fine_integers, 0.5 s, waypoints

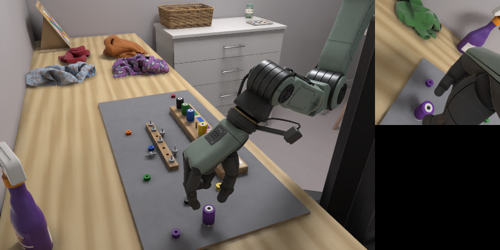R 680 305 75, 1 0 -100, 100 6 1, 22, tips 20 27 149, 20 85 150, 8 53 89, -14 49 80. Camera 866 746 512, -26 -83 -48, -95 30 0
67975,30502,7498,21477,22774,137,2239,1957,2734,14870,1952,8507,15046,818,5261,8940,-1356,4857,7979

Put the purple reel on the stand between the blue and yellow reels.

67966,30541,5734,21475,22789,165,2260,1968,2718,14872,1974,8524,15042,812,5277,8965,-1355,4875,7934
